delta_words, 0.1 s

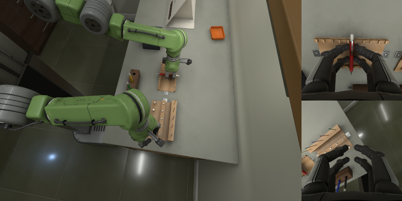R -37 554 79, 11 99 -9, -66 0 -75, 12, tips 18 -15 146, 18 14 147, -18 14 147, -18 -14 147. L 79 690 428, 1 100 0, -15 0 -99, 8, tips 18 11 148, 18 -12 148, -18 -12 148, -18 12 148. Base. Camera 716, -4 93 37, 100 5 0

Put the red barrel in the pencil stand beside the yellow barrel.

R right 0 open 1t500500500i500500500m500500500r500500500 L down 1 close 8t500489493i500517491m500517491r500482491 B500500500
